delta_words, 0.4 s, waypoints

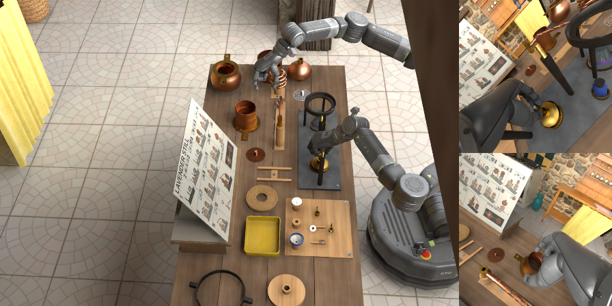R 60 1405 1565, -1 96 -26, -100 -3 -8, 34, tips 15 13 124, 15 81 126, 6 43 75, -10 40 66, -21 39 60. L 256 1548 1345, -3 100 1, 94 4 -34, 8, tips 14 -35 124, 24 -56 125, 6 -61 125, -11 -43 56, -22 -42 51. Base. Camera 1636, -4 75 66, 100 5 0

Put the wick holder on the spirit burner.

R tipaway 0 open 1t500500500i500500500m500500500r501500500l501500500 L near 2 close 8t500486495i499504498m500508497r500500500l501501501 B500500500
